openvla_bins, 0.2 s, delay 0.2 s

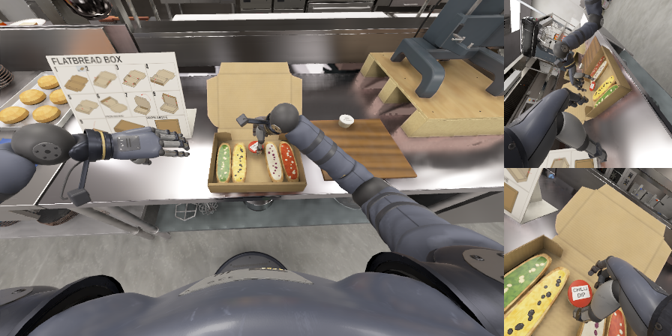R 17 -99 639, -17 57 81, -15 -82 55, 49, tips 15 3 124, 15 90 125, 6 43 74, -10 40 66, -22 39 59. L -242 -32 488, 7 11 99, -97 25 4, 96, tips 15 12 123, 21 -101 126, 4 -106 126, -13 -107 121, -28 -104 102. Base. Head -4 57. Camera 538, 0 -54 -84

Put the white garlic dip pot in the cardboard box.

154 117 129 128 128 128 130 128 128 128 128 128 128 128 128 128 128 128 128 128 128 128 128 128 128 128 128 128 255 128 128 128 128 128 128 128 128 128 128 128 128 128 128 128 128 128 128 128 128
